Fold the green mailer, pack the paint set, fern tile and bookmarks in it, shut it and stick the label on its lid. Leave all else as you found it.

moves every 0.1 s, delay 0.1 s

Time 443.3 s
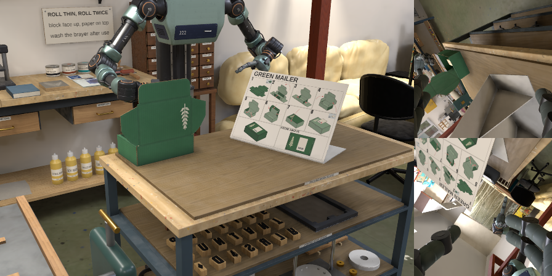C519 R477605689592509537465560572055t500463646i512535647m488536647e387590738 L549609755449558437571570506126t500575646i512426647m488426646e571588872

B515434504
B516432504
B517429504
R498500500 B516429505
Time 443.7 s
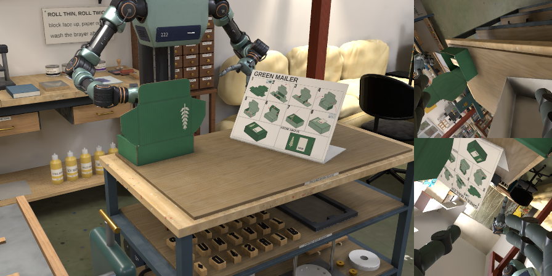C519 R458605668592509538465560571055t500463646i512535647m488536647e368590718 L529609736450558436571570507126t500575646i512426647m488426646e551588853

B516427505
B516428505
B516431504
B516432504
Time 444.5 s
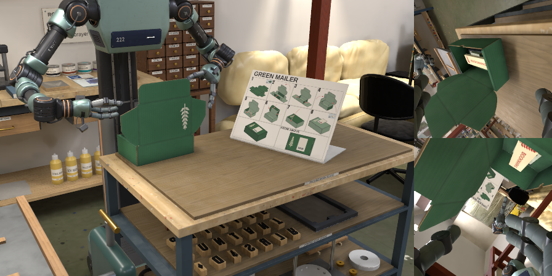C519 R420605626591509540463560571055t500463646i512535647m488536647e329590673 L489609695452558435571569509126t500575646i512426647m488426646e508588814

B510456503
B508462502
B507469502
B505478501
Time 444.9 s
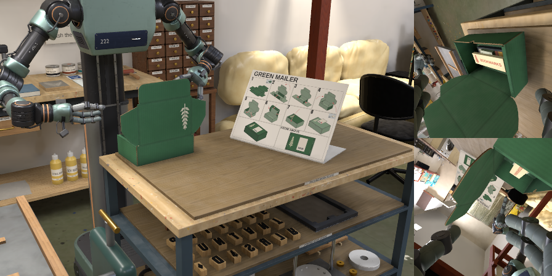C519 R409605613591509541462560570055t500463646i512535647m488536647e316590658 L478609683452558434571570510126t500575646i512426647m488426646e494588800

B503485501
hold
hold
hold
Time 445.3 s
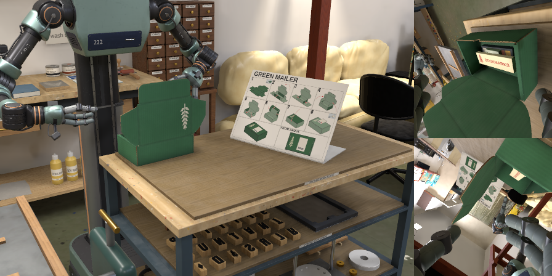C519 R405605609591509541462560570055t500463646i512535647m488536647e311590653 L474609679452558434571569510126t500575646i512426647m488426646e489588795

hold
hold
hold
hold
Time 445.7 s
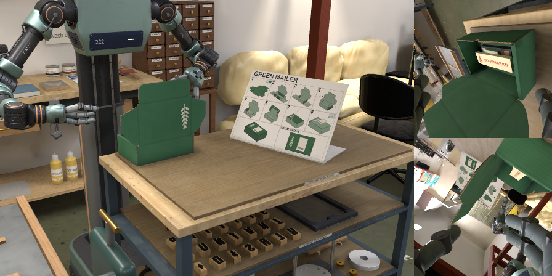C519 R406605610591509541462560570055t500463646i512535647m488536647e312590653 L475609680452558434571570510126t500575646i512426647m488426646e489588795

hold
hold
R519489497t500503500i500498500m500497500 L501501501504497506500t500498500i500503500m500503500
R537479491499499500500t500504500i500497500 L501503500508495512500t500489500i500511500m500511500
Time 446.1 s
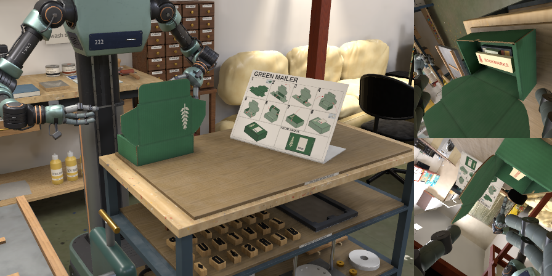C519 R406605609591509541462560570055t500464646i512535647m488536647e312590653 L474609680452558434571570510126t500575646i512426647m488426646e489588795

R547474487t500513497i500490498m500490498 L502505498510494515500t500489500i500511500m500512500
R543477488t500504499i500497499m500497499 L503505498509494514500t500490499i500510499m500511500
R527485494t500498500i500501500m500500501 L502504499509494514500t500493499i500510499m500511500
R509492499499500499500i500503501m500503501 L501503500510493514500t500494500i500511500m500512500
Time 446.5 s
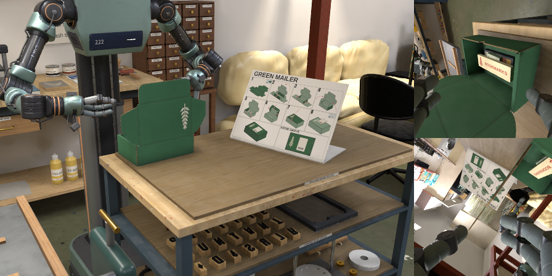C519 R424595604590509542461561569041t500472644i512529645m488530646e328596648 L475611678446556438554580526105t500562646i512440647m488440647e487592792

L500503500510493514500t500494500i500512500m500512500
L500504500509494514500t500494500i500512500m500512500
L501505499510494515500t500493500i500511500m500510500
L502505499510494514500t500492500i500505500m500505500
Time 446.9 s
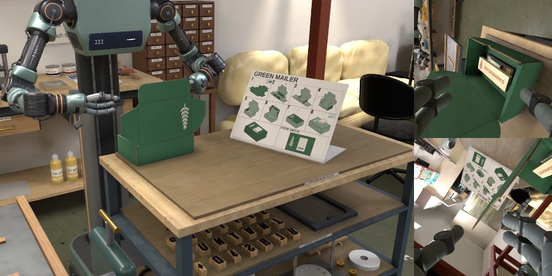C519 R424594605590509542462562569048t500467645i512532646m488532647e330596647 L475613678440553440533585542083t500554646i512454647m488455647e486594789

L502504499510494514500t500491500i500504500m500503500
L501504499510494514500t500491500
L501504499510493515500t500495500i500507500m500507500
L501504499509493514500t500501500i500501500m500501500
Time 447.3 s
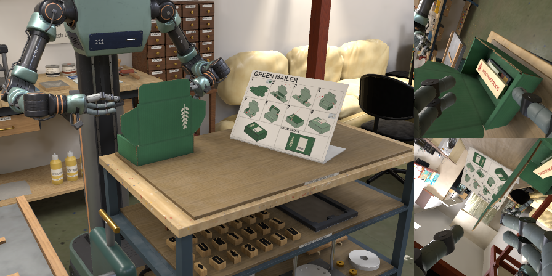C519 R425594604590509542462562569048t500467645i512532646m488532647e330596647 L476615677435548442511582556068t500544646i512459647m488459647e485596785

L501505500509494514500t500495500i500503500m500503500
L501505500510494514500t500498500i500498500m500498500
L502504499510493514500
L502504499510493514500
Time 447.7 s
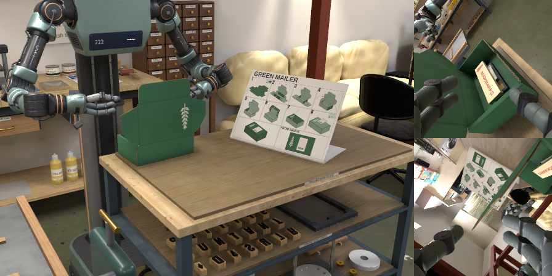C519 R425594604590509542462562569048t500467645i512532646m488532647e330596647 L477617677431542441488574567063t500541646i512461647m488461647e483598783

L501505499509494515500
L500505500509494515500
L501504500510494515500
L501504500510494514500
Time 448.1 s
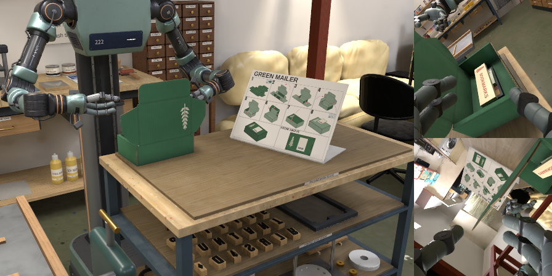C519 R425594604590509542462562569048t500467645i512532646m488532647e330596647 L477619676428535440467559574065t500542646i512460647m488460647e482599781

L501505499510493514500
L500505499510493514500
L500506498509494514500
L499506498509495514500
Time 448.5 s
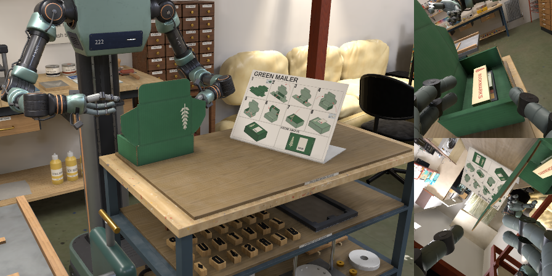C519 R425594604590509542462562569048t500467645i512532646m488532647e330596647 L478621675427529438450539577065t500542646i512460647m488460647e480600780

L498507497510495514500
L496510494510496513500
L488517487508500511500
L481522481506505508500
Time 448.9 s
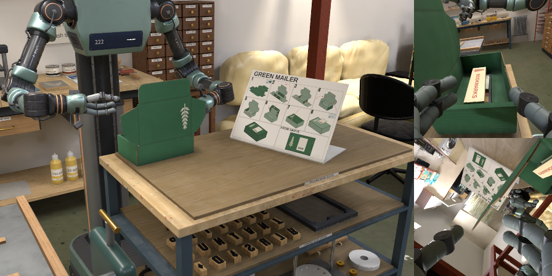C519 R425594604590509542462562569048t500467645i512532646m488532647e330596647 L477625673426522437439517578065t500542646i512460647m488460647e477603777

L484523486
L492520494
L499512501
hold
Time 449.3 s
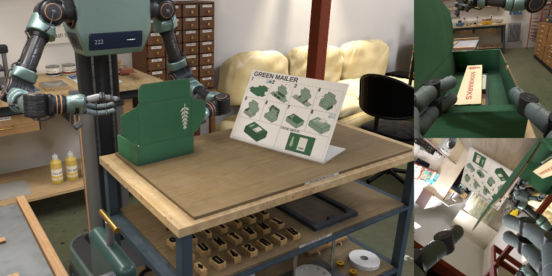C519 R424594604590508542462562569048t500467645i512532646m488532647e330596647 L471633667422520441442512581065t500541646i512460647m488460647e471607765

L501507503501501499500
R502500500
hold
Lt500502500
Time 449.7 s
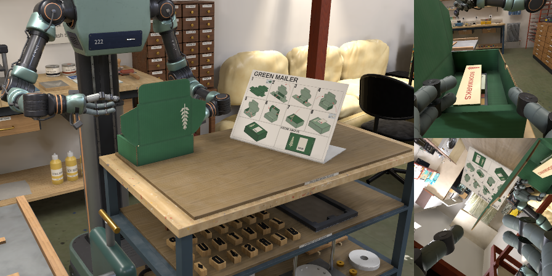C519 R424595605590508542462562569048t500467645i512532646m488532647e331596647 L471633668421520442443512581064t500540646i512460647m488459647e471607764

hold
R501499501 Lm500501500
Lt500503499
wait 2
R511499508 L502508504t500503500m500501500
R522499515 L502509504
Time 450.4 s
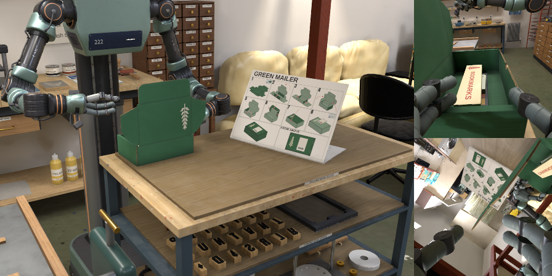C519 R425595605590509542462562569048t500467645i512532646m488532647e331596647 L471633667421520442443512581064t500541645i512460647m488460646e471607765

R527499519 L502511504t500503501
R527499518 L502512504501500499500
R529500520498499499500
R532501522496499498500
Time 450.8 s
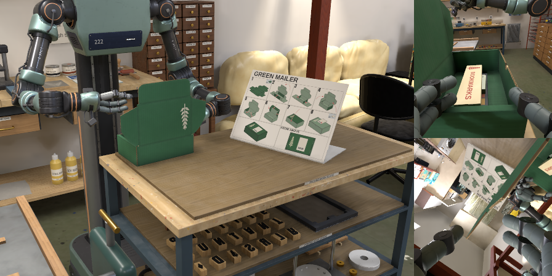C519 R435594612590508542462562569048t500467645i512532646m488532647e338600652 L471633668421519441442511581064t500541645i512460647m488460646e471607764

R534501522495499498500
R532501521494500498500 Lt500504501m500501501
R519500514489499496500
R506501506485499494500
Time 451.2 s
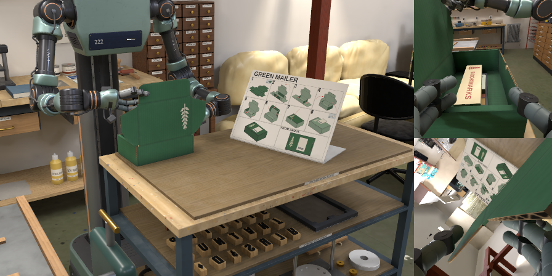C519 R448595621590508543464569563048t500467645i512532646m488532647e350605659 L472633668421519442443511581064t500541646i512460647m488459647e471607764

R499502501483498492500 Lt500504500
R498502500483498492500
R498502501483498492500 Lm500501500
R499502502483499492500 Lt500505500
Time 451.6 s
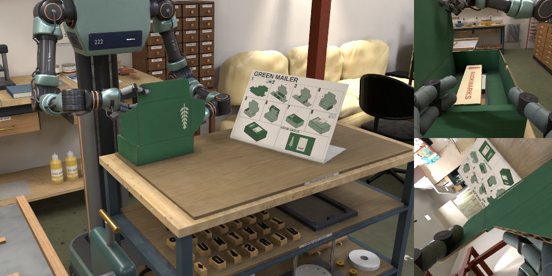C519 R448596622590509543471586543048t500467645i512532646m488532647e351606661 L472633668421519442443511581064t500541646i512460647m488459647e471607764

R499502502483499492500
R498501502482498492500
R497501502482498492500t500500501
R497502502482499492500
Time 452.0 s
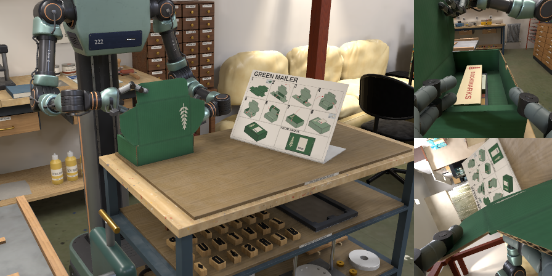C519 R447596623590509543481596520049t500467645i512533647m488532647e350606661 L472633668421519442443511581064t500541646i512460647m488459647e471607764

R497503502482499492500
R497504502481499492500
R497505502481499492500t500501500 L501512503m500501499
R497507501481499491500
